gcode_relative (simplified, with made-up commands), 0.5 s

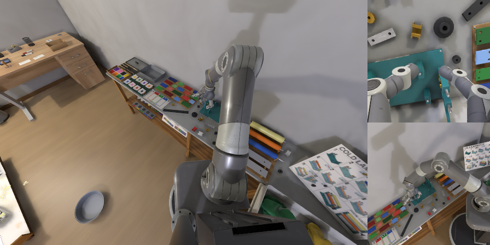R 658 -77 132, 1 2 -100, 85 53 2, 35, tips 0 -30 176, 30 125 157, 0 28 178, -30 125 157. Base. Camera 10 151 897, 54 -5 -84, -8 -100 0

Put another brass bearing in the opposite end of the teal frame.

G91 G1 X-50.7 Y27.6 Z-40.1 A-1.0 B0.3 C-8.2 S35.0
